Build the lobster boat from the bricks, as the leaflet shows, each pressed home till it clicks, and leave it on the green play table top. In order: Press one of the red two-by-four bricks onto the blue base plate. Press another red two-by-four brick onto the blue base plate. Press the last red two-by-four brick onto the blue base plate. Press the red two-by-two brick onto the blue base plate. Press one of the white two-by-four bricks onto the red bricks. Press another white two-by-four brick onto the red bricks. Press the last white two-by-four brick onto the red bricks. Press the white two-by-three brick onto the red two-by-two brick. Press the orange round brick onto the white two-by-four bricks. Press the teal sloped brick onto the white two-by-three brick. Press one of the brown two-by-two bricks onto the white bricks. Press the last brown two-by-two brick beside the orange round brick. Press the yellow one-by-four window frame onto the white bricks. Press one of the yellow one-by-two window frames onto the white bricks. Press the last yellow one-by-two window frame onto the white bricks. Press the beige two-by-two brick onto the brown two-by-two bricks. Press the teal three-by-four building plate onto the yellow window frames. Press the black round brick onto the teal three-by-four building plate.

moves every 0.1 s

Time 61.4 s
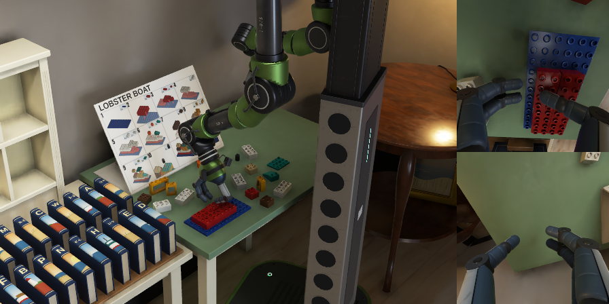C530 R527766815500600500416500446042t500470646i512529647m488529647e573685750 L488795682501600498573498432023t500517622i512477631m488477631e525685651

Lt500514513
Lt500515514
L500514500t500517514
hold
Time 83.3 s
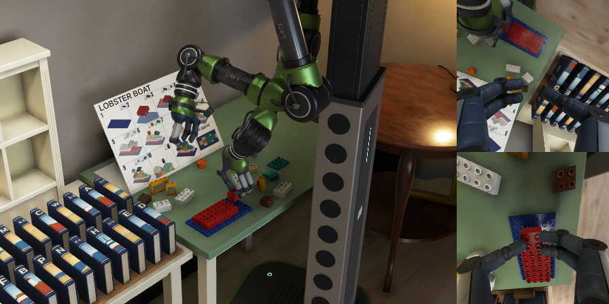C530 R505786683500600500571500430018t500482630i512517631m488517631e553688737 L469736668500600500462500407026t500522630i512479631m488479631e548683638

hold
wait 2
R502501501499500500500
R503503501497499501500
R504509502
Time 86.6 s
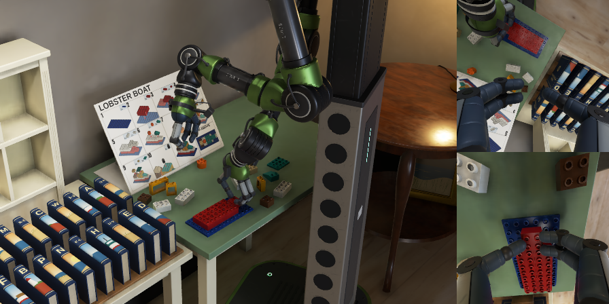C530 R505793683498600496571499430018t500482630i512517630m488517630e551687734 L469736668500600500462500407026t500522630i512479631m488479631e548683638

Rt500502499i500499500m500499500
Rt500499500i500501500m500501500
R501499501t500498500i500502500m500502500
Rt500496500i500504500m500504500
Ri500503500m500503500
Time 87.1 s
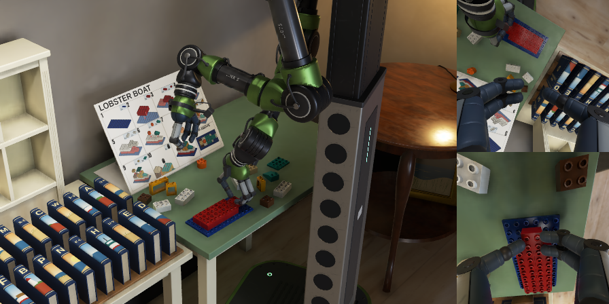C530 R505793683498600496571499430022t500480630i512519630m488519630e551687735 L469736668500600500462500407026t500522630i512479631m488479631e548683638

hold
hold
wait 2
R501496500t500498500i500502501m500502500
R502493499
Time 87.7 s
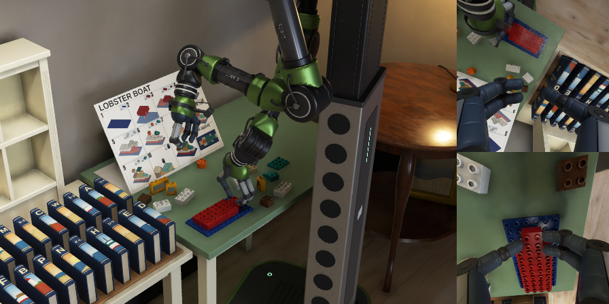C530 R505792683498600496571499430027t500477630i512521630m488521631e552687735 L469736668500600500462500407026t500522630i512479631m488479631e548683638

R509492492502500499500m500502500
R515495485504500498500i500501500
R514499484
R510504490
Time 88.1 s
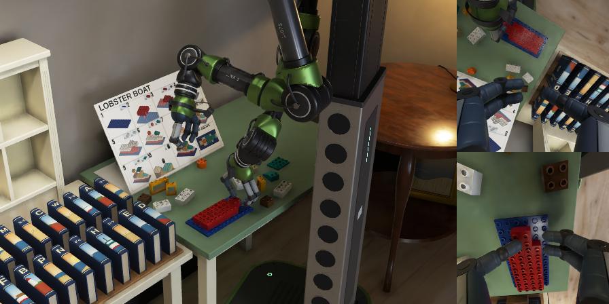C530 R508791679499600499571500430030t500476630i512522631m488523631e551686732 L469736668500600500462500407026t500522630i512479631m488479631e548683638

R505508496
R503511500
R502513502
R503514504
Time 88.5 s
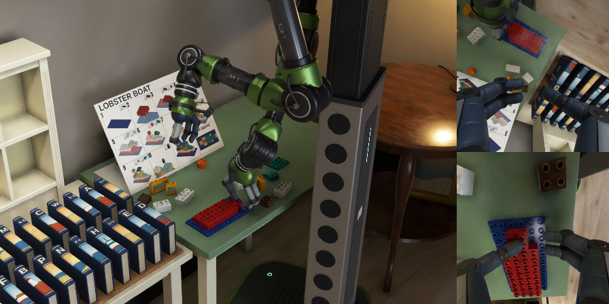C530 R509793678499600500571500430028t500477628i512523631m488523631e550685728 L469736668500600500462500407026t500522630i512479631m488479631e548683638

R503513504
hold
Rt500497504
Rt500497505
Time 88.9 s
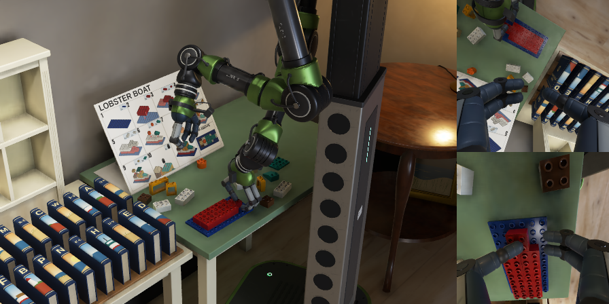C530 R509794679499600501571501430028t500478626i512523631m488523631e550684727 L469736668500600500462500407026t500522630i512479631m488479631e548683638

R504509503499500498500t500496506
L501499500
R503506502t500496507
R502491501t500495508
R501476500
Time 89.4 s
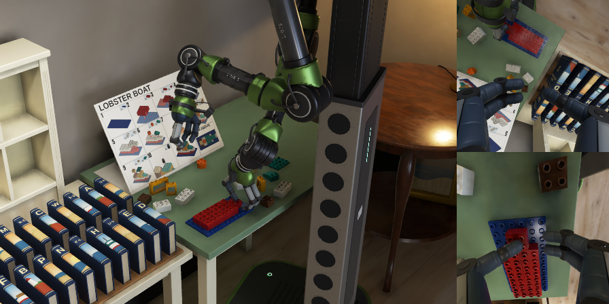C530 R509793678499600500571501430029t500476631i512523631m488523631e550684727 L469736668500600500462500407026t500522630i512479631m488479631e548683638

R501474500t500495506
R500479500t500499501
Rt500502497
Rt500503496
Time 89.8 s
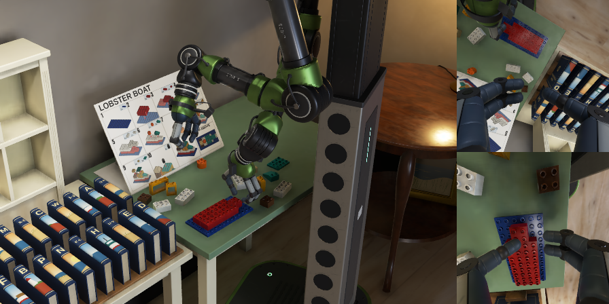C530 R509787678500600500571500430031t500474632i512523631m488523631e552687733 L469736668500600500462500407026t500522630i512479631m488479631e548683638

hold
Rt500501498
hold
hold
Lt500502502i500498502m500498502
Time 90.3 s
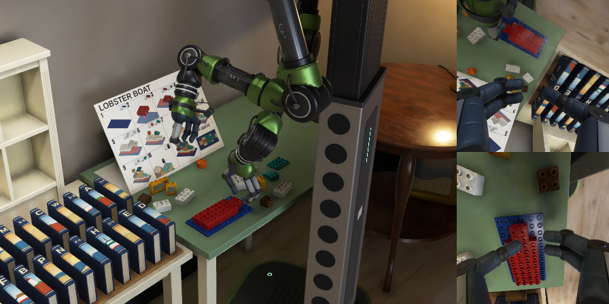C530 R509787678500600500571500430030t500476630i512523631m488523631e552687733 L469736668500600500462500407026t500522630i512479631m488479631e548683638

Lt500514511i500487510m500487510
Lt500533518i500468517m500468517
Lt500544514i500459514m500459514
Lt500537505i500465506m500465506
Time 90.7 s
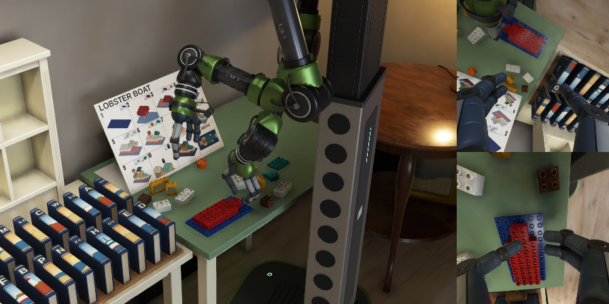C530 R509787678500600500571500430030t500476630i512523631m488523631e552687733 L469736668500600500462500407099t500560648i512444649m488443649e548683638

Li500480500
Lt500510498i500487498m500488498
hold
Li500496499
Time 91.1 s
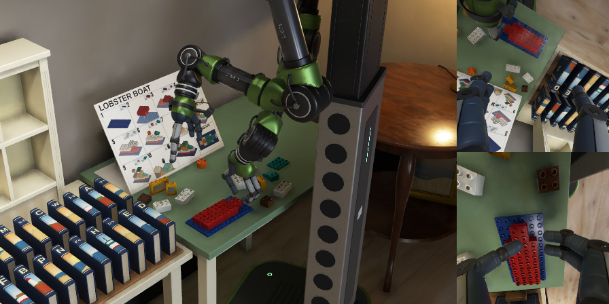C530 R509787678500600500571500430030t500476630i512523631m488523631e552687733 L469736668500600500462500407126t500575646i512426647m488427647e548683638

R500494502
R501484505500501500500
R502474515500505500500
R504467528500510500500
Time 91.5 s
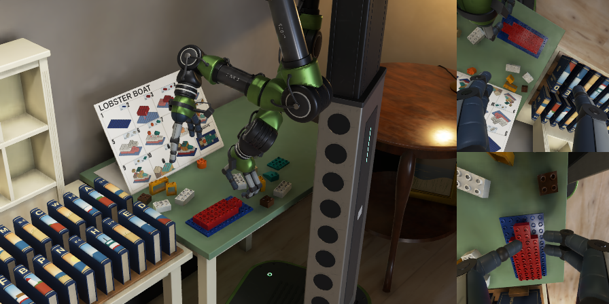C530 R509782680500600500570499428030t500476630i512523631m488523631e554688737 L469736668500600500462500407126t500575646i512426647m488427647e548683638

R506466543500515500500
R508469556500520499500
R509472564501522499500 L503505505501497500500t500491500i500508500m500508500
R510473568501524499500 L507513512503492501500t500488500i500512500m500511500
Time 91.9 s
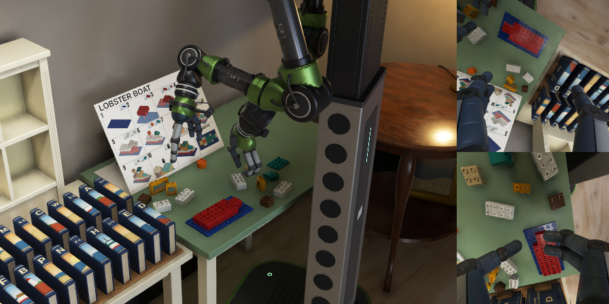C530 R511772697501600499554499416030t500476630i512523631m488523631e560690751 L469736669500600501463500407122t500570646i512431647m488431647e548683638

R511473569501524499500 L513525522506484501500t500489499i500511499m500511499
R511473569501525499500 L520537532509476502500t500490499i500510499m500510499
R512473569501524498500 L525545541511470502500t500489500i500511500m500511500
R512474569501524499500 L528548546512467501500t500488500i500512500m500512500
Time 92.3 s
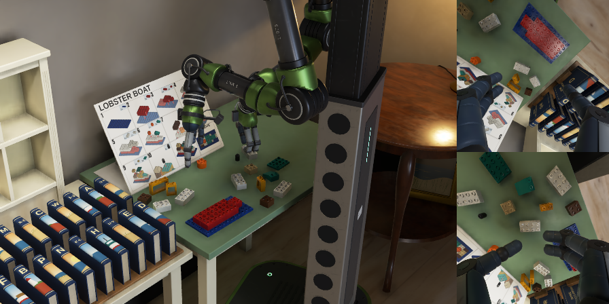C530 R514764718502600499531498405030t500476630i512523631m488523631e570690766 L475747679496600509487508401094t500556645i512445647m488445647e545684635

R513475569501524499500 L529547549512465500500t500488500i500512500m500512500
R514476569500524499500 L530545550511463498500t500488500i500512500m500512500
R514476569500525499500 L531541551509462497500t500488500i500512500m500512500
R515476569501525499500 L530536553507462495500t500488500i500512500m500512500
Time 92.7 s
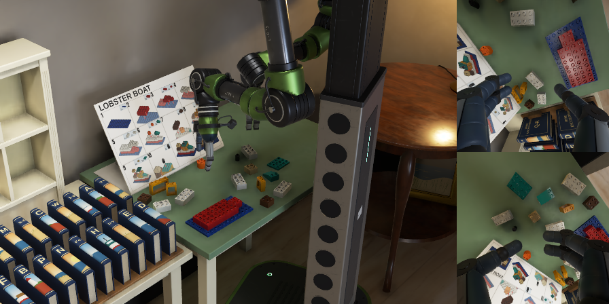C530 R517757739503600498506498400030t500476630i512523631m488523631e583687774 L483761695491598517525519405065t500542646i512460647m488460647e536686634

R516476568502525499500 L530531553505462493500t500488500i500512500m500512500
R516476568502525500500 L529526553502462492500t500488500i500512500m500512500
R517476568502526500500 L528522553500462491500t500497500i500503500m500503500
R517476568503526500500 L527519553498462491500t500498500i500503500m500502500
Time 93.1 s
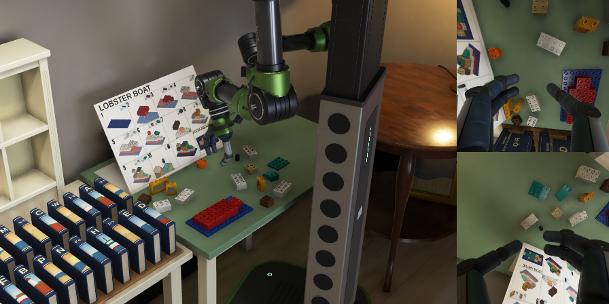C530 R522749760503600498479498402030t500476630i512523631m488523631e597684770 L492770711491598516561518423045t500531646i512470647m488470647e527689641

R518476567503526500500 L526516553497463490500t500498500i500502500m500502500
R519476567503526501500 L526515553496463491500t500493499i500505499m500505499
R519476565503525501500 L526513553496462491500t500498500i500501500m500501500
R519477564503524501500 L527513553497462492500t500496499i500504499m500504499
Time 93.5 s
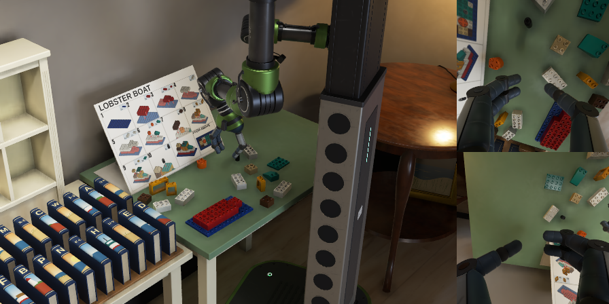C530 R527742780502600498453499412030t500476630i512523631m488523631e603682754 L500775727494600508588509453038t500527645i512473646m488473646e519690653

R517479557502521501500 L527512553497461493500t500501500i500501500m500501500
R515482549502518501500 L527512553498461494500
R511487535502513501500 L526511553498461495500
R507492521 L526511552498461496500i500499500
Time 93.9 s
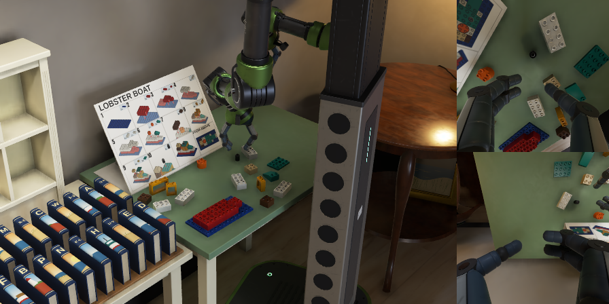C530 R531737795500600499438499422030t500476630i512523631m488523631e597683741 L508779743498600503600503491037t500528645i512474646m488474646e515690665

R504496510 L525511551499462497500
L525512549499463497500
R501499501 L522514543500467498500
L517517534500474499500
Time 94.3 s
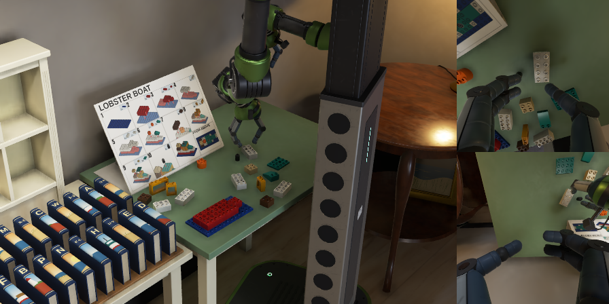C530 R532736797500600500436500423030t500476630i512523631m488523631e595683740 L515783757499600500596501529038t500528645i512473646m488474646e514689675

L511516523500482499500
L505512513
hold
hold
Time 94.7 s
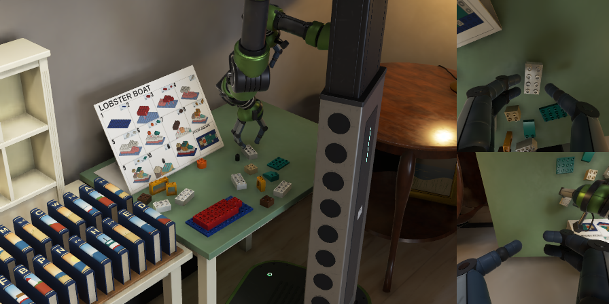C530 R532736797500600500436500423030t500476630i512523631m488523631e595683740 L517787762500600499592500540038t500528645i512473646m488474646e513687681

hold
hold
L500500499
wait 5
R499499497 L500500498
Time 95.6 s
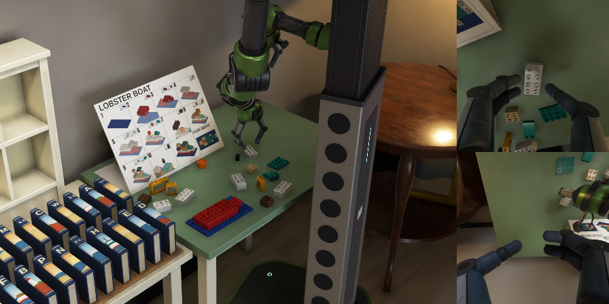C530 R532736797500600500436500423030t500476630i512523631m488523631e595683740 L517787762500600500592500540038t500528645i512473646m488474646e513687681

L500500497
hold
hold
hold
L501504498
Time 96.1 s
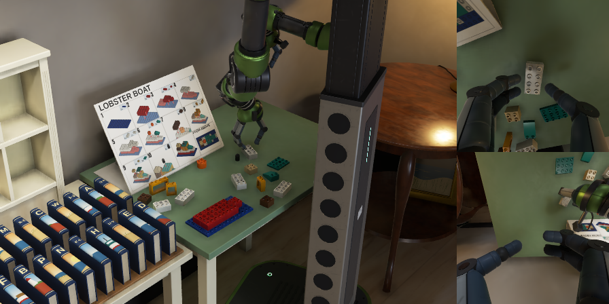C530 R532736796500600500436500423030t500476630i512523631m488523631e595683740 L517787761500600500592500540038t500528645i512473646m488474646e513688681

L501510498501499501500
L501515498
L500517498
L500515499500500500500
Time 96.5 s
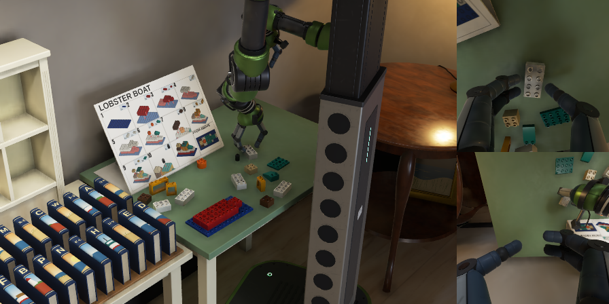C530 R531736796500600500436500423030t500476630i512523631m488523631e595683740 L517791761499600500591500540038t500528645i512473646m488474646e513687683

L500511499
hold
hold
hold
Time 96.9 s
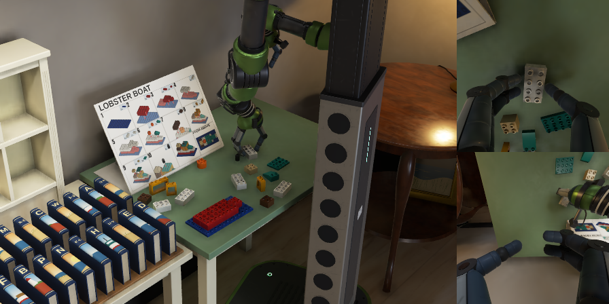C530 R531736796500600500436500423030t500476630i512523631m488523631e595683740 L517794761500600500592500540038t500528645i512473646m488474646e513686685

Lt500497500i500503500m500503500
Lt500496500i500504500m500504500
Lt500496500i500504500m500504500
Lt500496500i500504500m500504500
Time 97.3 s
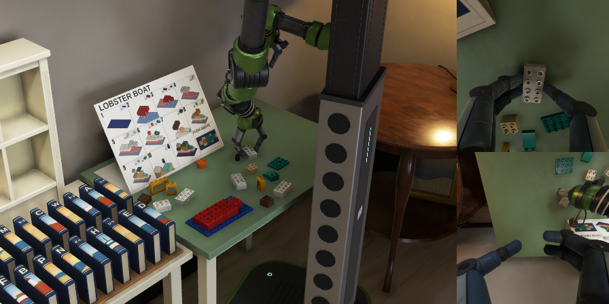C530 R532736796500600500436500423030t500476630i512523631m488523631e595683740 L517794761500600500592500540031t500524645i512477646m488477646e513686685

Lt500496500i500504500m500504500
Lt500501500i500504500m500499500
Lt500498499i500501499m500502499
Lt500494498i500503499m500504499
Lt500490497i500505498m500506498
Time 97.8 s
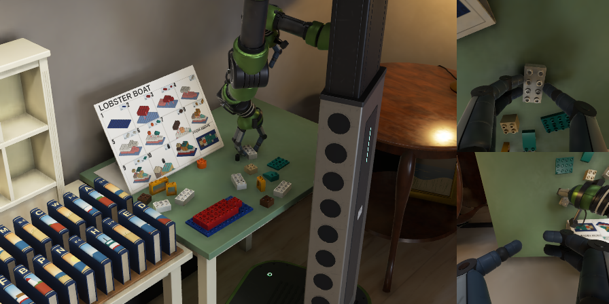C530 R531736796500600500436500423030t500476630i512523631m488523631e595683740 L517794761500600500592500540029t500524645i512478646m488478646e513686685

Lt500492498
Lm500506498
hold
Li500506499m500506499
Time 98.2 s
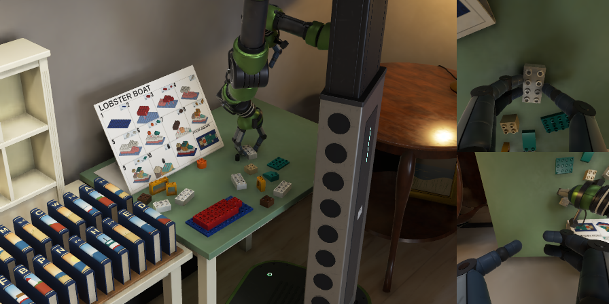C530 R531736796500600500436500423030t500476630i512523631m488523631e595683740 L517794761500600500592500540028t500523645i512478646m488478646e513686685

hold
hold
L500490497500501500500
L499480492500503500500
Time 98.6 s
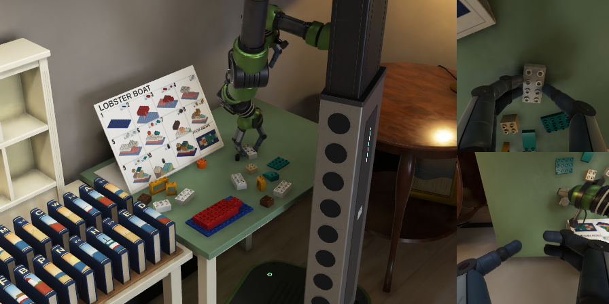C530 R531736796500600500436500423030t500476630i512523631m488523631e595683740 L517793761500600500592500540028t500523645i512478646m488478646e513686685

L496472481500507500500
L492471468500512499500
L488476453500517499500
L485481441500522499500
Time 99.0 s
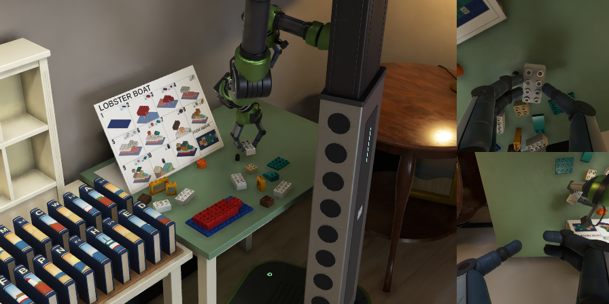C530 R532736796500600500436500423030t500476630i512523631m488523631e595683740 L515785753500600500595500531028t500523645i512478646m488478646e514689673

L484487433500524500500
L483491430500526500500
L483494429500526501500
L482496428500525501500
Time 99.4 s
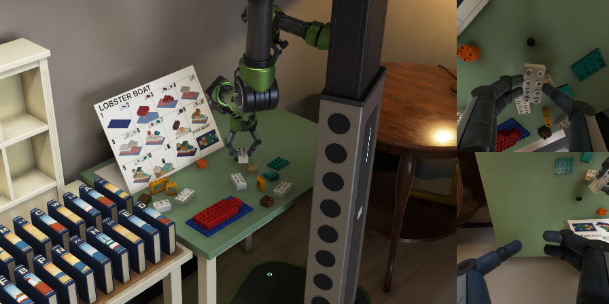C530 R531736796500600500436500423030t500476630i512523631m488523631e595683740 L510782733501600501600499505028t500523645i512478646m488478646e518691657

L482497428500525501500
L482498428500525501500
L482499428500525501500
L482499428500525502500
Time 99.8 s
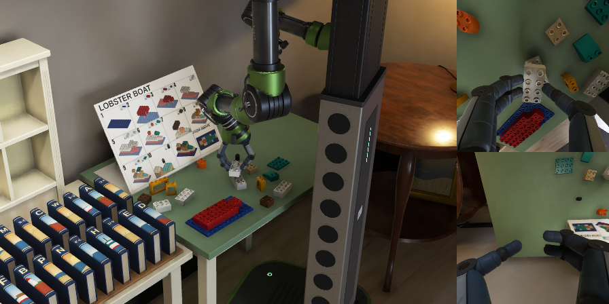C530 R531736796500600500436500423030t500476630i512523631m488523631e595683740 L504781711500600502598500479028t500523645i512478646m488478646e525689645

L482499428499525502500
L482499429499525502500
L483498429499526502500
L484498429499526502500
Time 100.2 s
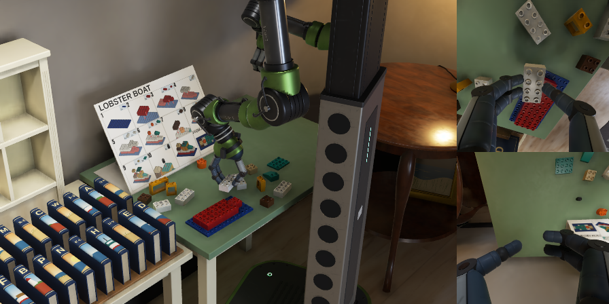C530 R532736796500600500436500423030t500476630i512523631m488523631e595683740 L498780689499600503589502454028t500523645i512478646m488478646e535687638

L486501433499524502500
L488504439499522502500
L491509452499517502500
L494513466498512501500
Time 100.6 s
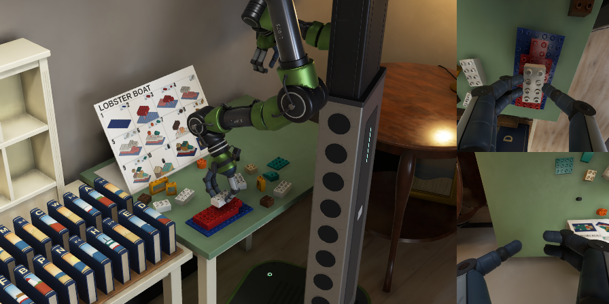C530 R532736796500600500436500423030t500476630i512523631m488523631e595683740 L494781671498600504575504435028t500523645i512478646m488478646e546684640

L497513480498507501500
hold
L499505496
hold
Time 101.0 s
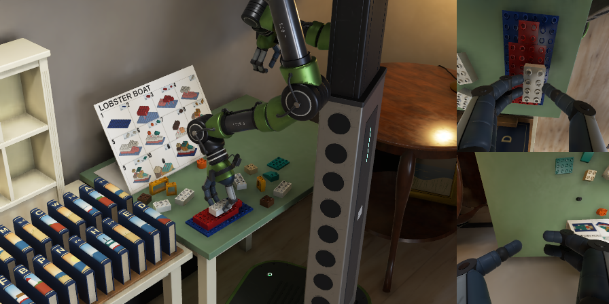C530 R532736796500600500436500423030t500476630i512523631m488523631e595683740 L493784666498600503571504430028t500523645i512478646m488478646e548684642

hold
hold
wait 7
L500502500501500500500t500486496i500512496m500512496
L499503499t500476490i500520492m500520492
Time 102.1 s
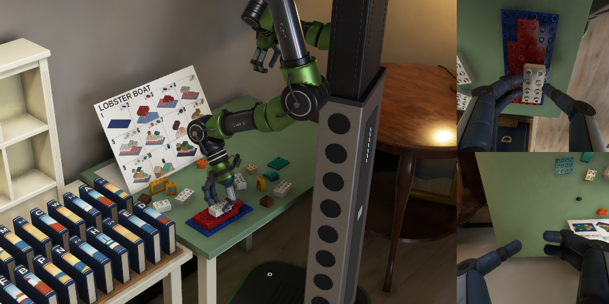C530 R532736796500600500436500423030t500476630i512523631m488523631e595683740 L493785666497600502571504430027t500522645i512478646m488478646e548684642

L499504499t500472487i500524490m500524490
Lt500471486i500524490m500525490
L500502500t500472487
hold
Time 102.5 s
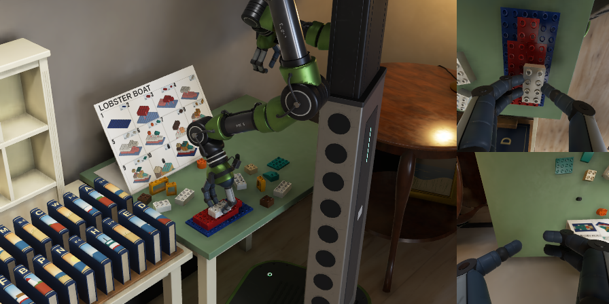C530 R532736796500600500436500423030t500476630i512523631m488523631e595683740 L493786665497600503571504430025t500521644i512479646m488479646e547684642

hold
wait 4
L500501500
L500502499500500499500
L500503499
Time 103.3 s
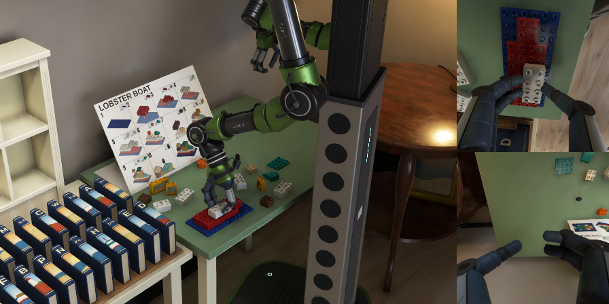C530 R532736796500600500436500423030t500476630i512523631m488523631e595683740 L493786665498600503571504430025t500521644i512479646m488479646e547684643

L500504499
L500505500
L501507500
L501511500
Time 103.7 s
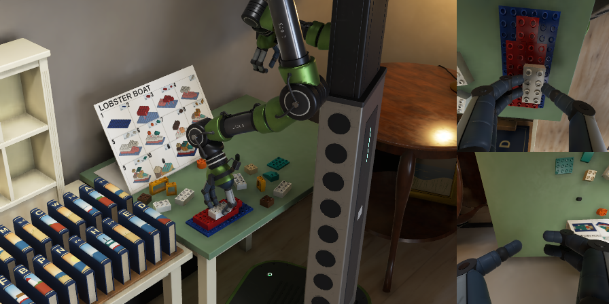C530 R532736796500600500436500423030t500476630i512523631m488523631e595683740 L493787665498600503571504430025t500521644i512479646m488479646e547685643

L502515499
L502515499t500472486i500523491m500524491
hold
hold
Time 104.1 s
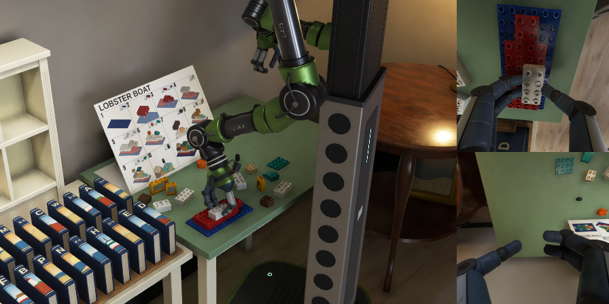C530 R532736796500600500436500423030t500476630i512523631m488523631e595683740 L493788665498600503571504430025t500520643i512478645m488478646e546685643

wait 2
L500503500
L499496501t500479492i500518494m500519494
L499495501t500493498i500507499m500507499
Lt500501500i500499500m500499500
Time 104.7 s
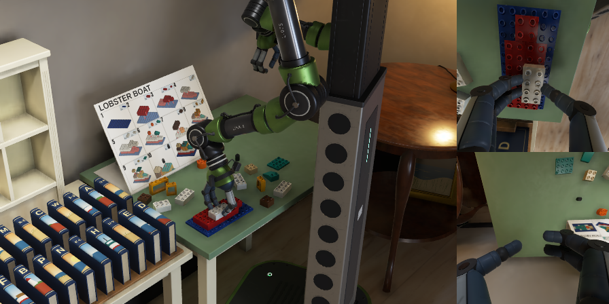C530 R532736796500600500436500423030t500476630i512523631m488523631e595683740 L493788665498600503571504430026t500521643i512478646m488478646e547685643

Lt500502500i500498500m500498500
Lt500502499i500497499m500497499
Lt500503499i500497499m500497499
Li500497500
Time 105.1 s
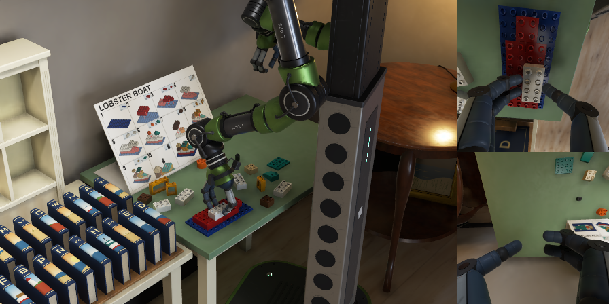C530 R532736796500600500436500423030t500476630i512523631m488523631e595683740 L493787665498600503571503430032t500524643i512475645m488475646e547685643

Lt500502500m500497500
Lt500503502i500498501m500497501
Lt500504503i500498501
Lt500504502
Lt500503501i500498500m500499500
hold
Li500499500
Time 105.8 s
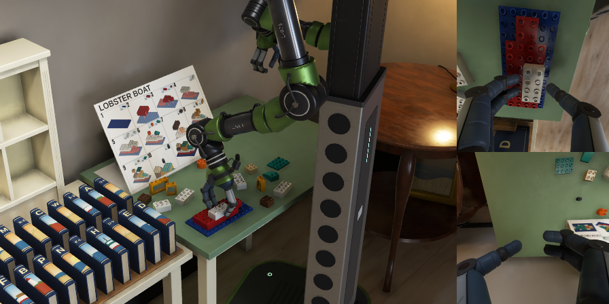C530 R532736796500600500436500423030t500476630i512523631m488523631e595683740 L493787665498600503571504430043t500530645i512470646m488471646e547685643

hold
L501498500
L502490501500502500500
L504480504500504500500t500505500i500496500m500495500
L510476511499509500500t500513500i500487500m500487500
